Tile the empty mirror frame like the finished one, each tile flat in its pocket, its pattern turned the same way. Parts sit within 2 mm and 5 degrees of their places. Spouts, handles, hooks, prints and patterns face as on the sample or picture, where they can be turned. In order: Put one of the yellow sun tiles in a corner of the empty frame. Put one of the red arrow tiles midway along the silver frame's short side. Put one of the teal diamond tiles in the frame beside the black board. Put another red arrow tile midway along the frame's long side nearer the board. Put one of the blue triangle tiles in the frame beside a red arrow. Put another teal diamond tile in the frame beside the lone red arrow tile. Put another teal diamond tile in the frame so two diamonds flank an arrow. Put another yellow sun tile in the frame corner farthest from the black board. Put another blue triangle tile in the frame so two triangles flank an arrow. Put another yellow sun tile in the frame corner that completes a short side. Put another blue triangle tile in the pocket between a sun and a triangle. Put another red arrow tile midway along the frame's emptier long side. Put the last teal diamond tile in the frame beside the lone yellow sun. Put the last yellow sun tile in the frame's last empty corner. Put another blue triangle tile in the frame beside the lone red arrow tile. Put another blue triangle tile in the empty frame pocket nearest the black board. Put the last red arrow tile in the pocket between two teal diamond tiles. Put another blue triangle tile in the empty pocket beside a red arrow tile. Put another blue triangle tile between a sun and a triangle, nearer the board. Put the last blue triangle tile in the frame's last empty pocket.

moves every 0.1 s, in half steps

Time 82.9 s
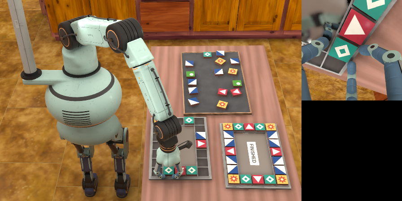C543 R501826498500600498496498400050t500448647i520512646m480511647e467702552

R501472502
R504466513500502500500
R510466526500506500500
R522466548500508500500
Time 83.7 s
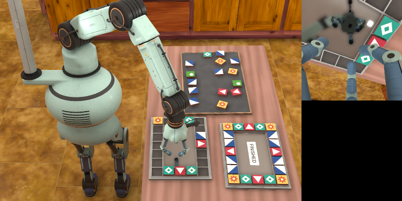C543 R509814519499600498486498401050t500448647i520512646m480511647e471688567

R541488601500512500500
R541490601500512500500
R542492603502510499500
R542494603502510499500
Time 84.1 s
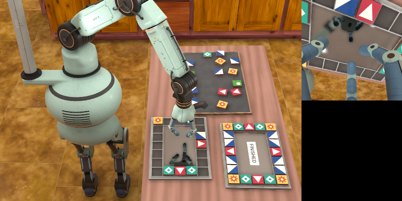C543 R518811541500600497477497403050t500448647i520512646m480511647e476683582

R541494601502512499500
R541494601502512499500
R542496603502512499500
R541498601500512500500
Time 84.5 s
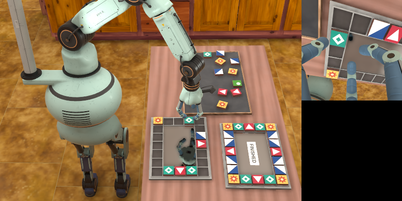C543 R526810560499600498470498405050t500448647i520512646m480511647e480681595

R542500603500512500500
R542500603502512499500
R542500603502512499500
R543500602502512499500
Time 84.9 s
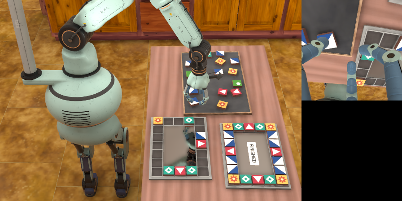C543 R536810585499600497460497408050t500448647i520512646m480511647e484682609

R542500603502510499500
R541502601502510499500
R541504601500512500500
R541504601500512500500
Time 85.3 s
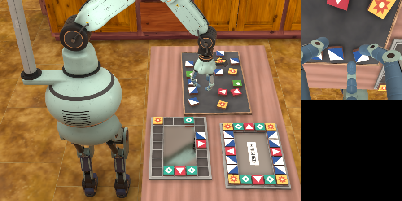C543 R546811608499600497452497412050t500448647i520512646m480511647e487686621

R541504601502512499500
R541506601502512499500
R541508601502510499500
R541508601502510499500
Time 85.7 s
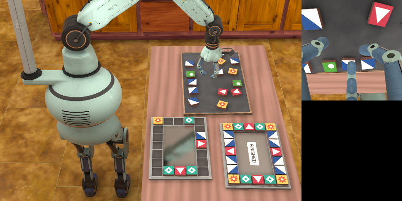C543 R555812630498600498445497417050t500448647i520512646m480511647e490692632

R541508601500512500500
R541512601499512498500
R539514599501512498500
R535516586502512499500
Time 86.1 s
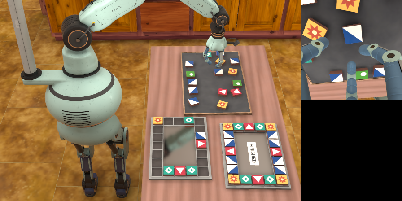C543 R564814652498600498437497422050t500448647i520512646m480511647e493703643

R527516567502510499500
R519518546502508499500
R512518528502506499500
R506510513
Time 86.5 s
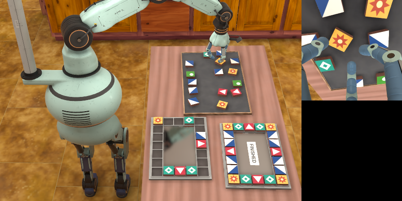C543 R568818663498600498432497426050t500448647i520512646m480511647e496712647

R501504504499502498500
R500500500
hold
R502502499
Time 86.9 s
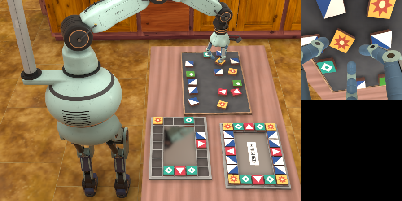C543 R568819664499600498432498427050t500448647i520512646m480511647e496713648

R502514501
R503524503
R502528501
R502526499
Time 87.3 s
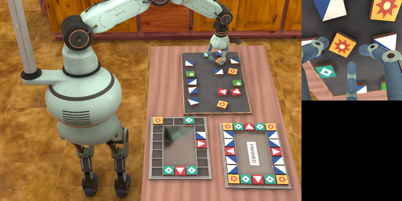C543 R569823664499600498432498427050t500448647i520512646m480511647e497716648

R500520500
R500514500
R500506500
R500502500
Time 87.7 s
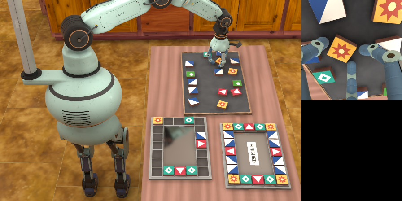C543 R569826664499600498432498427050t500448647i520512646m480511647e497718648

hold
hold
Rt500509500i493496500m507496500
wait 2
Rt500504500
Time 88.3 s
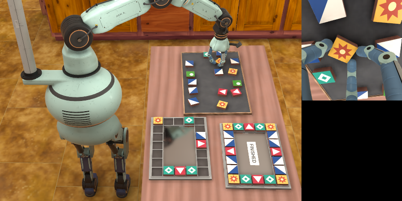C543 R569826664499600498432498427037t500455647i515509647m485509647e497718648

Rt500505500i497498500m503498499
Rt500507499i497497499m503497498
Rt500508499i496496498m504496497
Rt500508499i497495498
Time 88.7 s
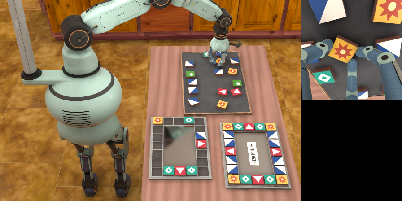C543 R569826664499600498432498427034t500456647i513509647m487509647e497718648

Rt500508499m503495497
Rt500509499i497494498m502494498
hold
hold
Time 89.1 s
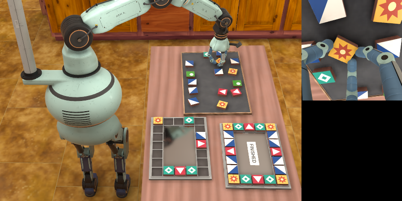C543 R569826664499600498432498427033t500456647i513508647m487508646e497718648

R500484500
R499470498500498500500
R494466485500496500500
R486470471500496500500
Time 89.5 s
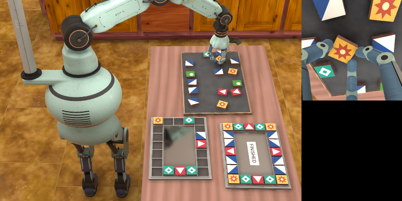C543 R568821663499600498433498426033t500456647i513508647m487508646e496714647

R476474453501494502500
R469478434501490502500
R462482417500488500500
R458484410500488500500
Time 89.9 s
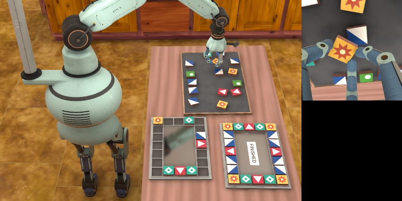C543 R562816649499600499438498422033t500456647i513508647m487508646e493702641

R455488407500490500500
R454490405498490501500
R454492405498488501500
R454494405499488502500
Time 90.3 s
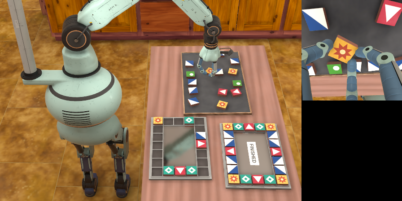C543 R552814629500600498445498417033t500456647i513508647m487508646e489691632

R454496405501490502500
R456496404500490500500
R456498404498490501500
R455498407498490501500
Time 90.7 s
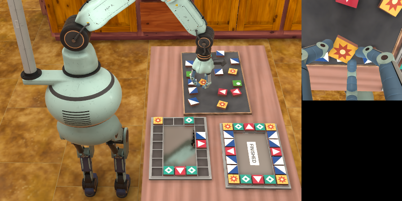C543 R542813608499600499452498413033t500456647i513508647m487508646e486685621

R455498407498488501500
R454498405498488501500
R456500404500490500500
R457500406500490500500
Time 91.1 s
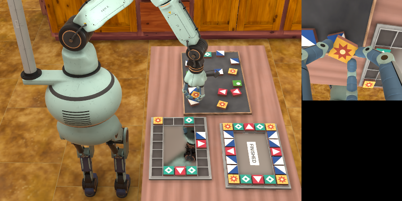C543 R532813587500600498459498409033t500456647i513508647m487508646e483681609

R454502405499490502500
R455502407498490501500
R454502403498488501500
R454502405500488500500
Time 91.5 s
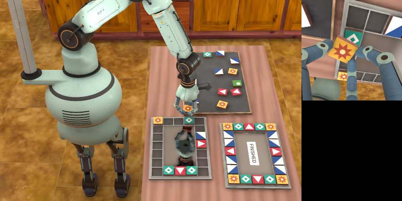C543 R522813566500600498467498406033t500456647i513508647m487508646e479680596

R455504407500490500500
R454504405498490501500
R456504404498488501500
R456504404498490501500
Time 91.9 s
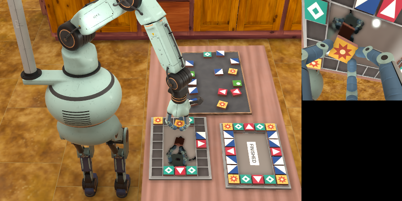C543 R512814545500600498475498403033t500456647i513508647m487508646e475681582

R454506405498490501500
R455506407498488501500
R454508405500488500500
R454510405500490500500
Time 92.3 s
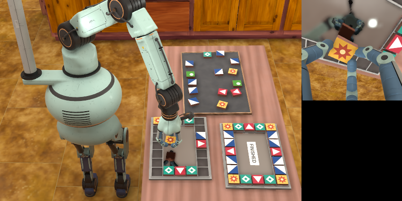C543 R502816525500600498483498401033t500456647i513508647m487508646e469685569

R454512405498490501500
R455512409498490501500
R463514421498490501500
R469516436498490501500
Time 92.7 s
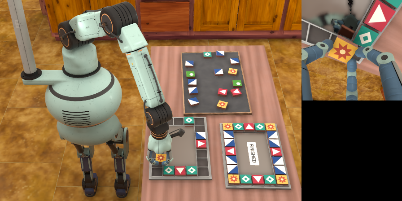C543 R492819505500600498491498400033t500456647i513508647m487508646e463691557

R479518456498490501500
R487516475500494500500
R495510489
hold
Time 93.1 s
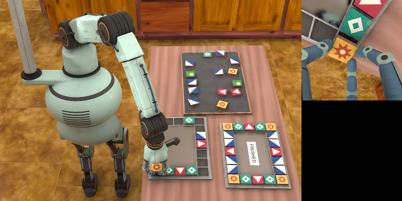C543 R489822499500600498496498400033t500456647i513508647m487508646e461695552

R500500500498500501500
hold
hold
R500508500500498500500
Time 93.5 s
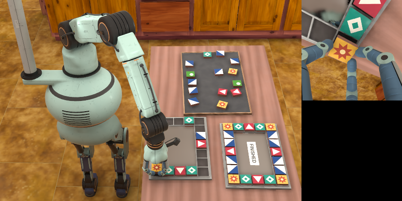C543 R489822498500600498496498400033t500456647i513508647m487508646e461695552

R502516499
R502516501
R502512501
R500510500
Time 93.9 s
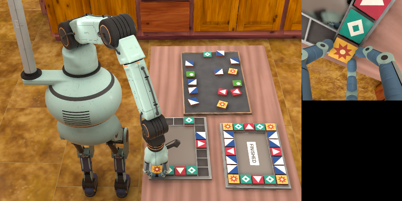C543 R489825499500600498497498400033t500456647i513508647m487508646e462697551

R500508500
hold
hold
hold
Rt500486499i509505499m491505499
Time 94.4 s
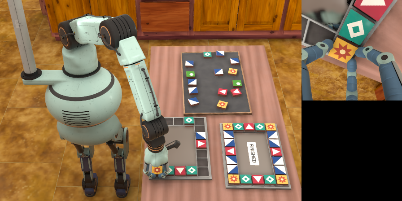C543 R490826499500600498497498400033t500456647i513508647m487508646e462698551

Rt500477498i508504499m492504499
Rt500473497i508505499m492505499
Rt500496500i504503501m496503501
Rt500510501i501500501m500500501
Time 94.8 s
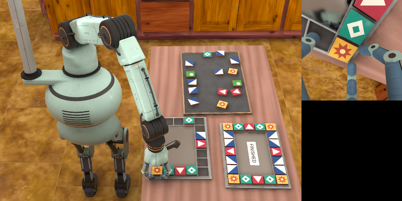C543 R490826499500600498497498400061t500433645i521513646m479513645e462698551

Rt500514501i499499501
hold
Rt500504500m501499501
hold
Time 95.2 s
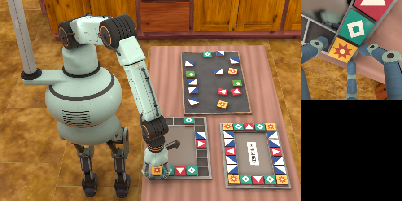C543 R489826499500600498497498400050t500447646i520512647m480512647e462698551

hold
hold
R500486500
R501472502
R503464510500498500500
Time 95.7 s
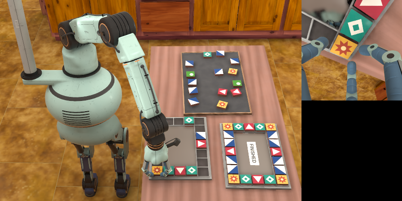C543 R490822499500600498497498400050t500447646i520512647m480511647e461696552

R510462520500496500500
R522462542500494500500
R533464564500492500500
R540470582502490501500
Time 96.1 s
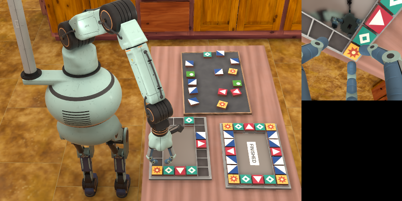C543 R494815507500600497501497400050t500447646i520512647m480511647e463688559

R545478593502490501500
R546484597500492500500
R546488597500492500500
R549492598502490499500
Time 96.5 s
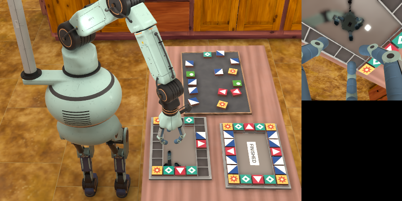C543 R505811531500600497509497400050t500447646i520512647m480511647e469681573

R549494598502490499500
R547498599502492499500
R547500601502492499500
R549502598502492499500
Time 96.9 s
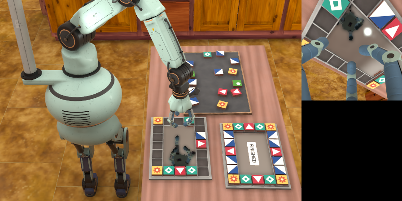C543 R516810553500600498516498401050t500447646i520512647m480511647e474679587

R548504597500490500500
R549506598500490500500
R547508599502492499500
R547512599502492499500
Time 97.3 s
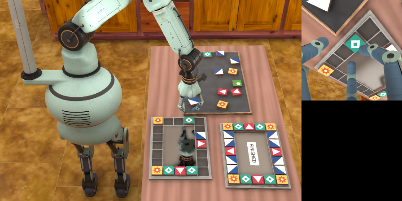C543 R526812574500600497522497402050t500447646i520512647m480511647e480679600

R545516593502490499500
R540520582502490499500
R533522565502492499500
R523522543501494498500
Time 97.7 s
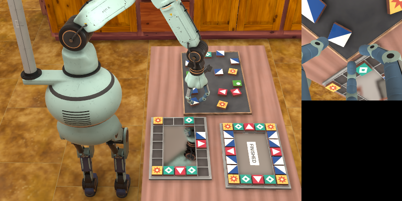C543 R534816591500600498529498404050t500447646i520512647m480511647e485683610

R511522526502496499500
R505512511500496500500
hold
hold
hold
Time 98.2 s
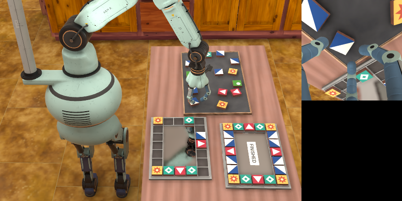C543 R535818593500600498531498405050t500447646i520512647m480511647e487686612

R496506499
R492514500500502500500
R494518500
R498518499
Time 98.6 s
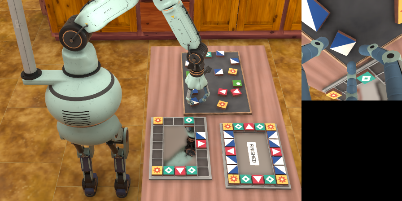C543 R534821593500600498530498405050t500447646i520512647m480511647e488687612

R500520500
R502522499
R500520500
R500514500
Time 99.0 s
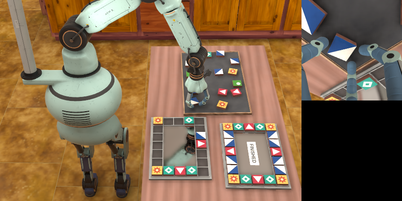C543 R534825593500600498530498405050t500447646i520512647m480511647e490690612

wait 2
R500500500
hold
Rt500509500i494496500m506496500
hold
